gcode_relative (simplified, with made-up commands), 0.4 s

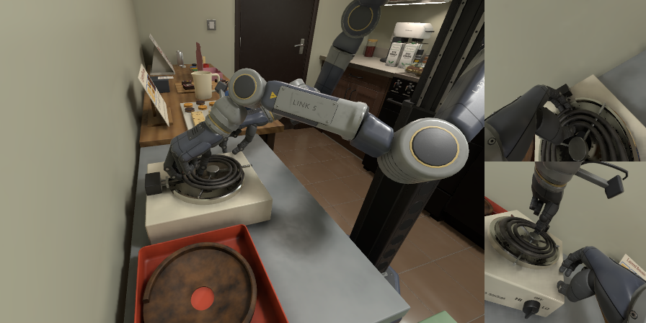R 524 -100 94, 39 -5 -92, 91 -12 39, 16, tips 15 33 123, 24 64 125, 6 64 125, -10 40 66, -21 39 60. L 655 0 106, 7 -14 -99, -100 -1 -7, 32, tips 15 -23 124, 24 -70 125, 6 -70 125, -10 -43 56, -22 -42 51. Base. Camera 684 459 417, -28 -80 -53, -95 32 2

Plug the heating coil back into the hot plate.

T1 G91 G1 X0.0 Y0.0 Z0.0 A0.0 B0.0 C0.0 S29.1
T1 M100 (thumb) 0.0 -2.8 1.0
T2 G91 G1 X7.8 Y0.2 Z-0.3 A0.0 B0.0 C0.0 S17.0
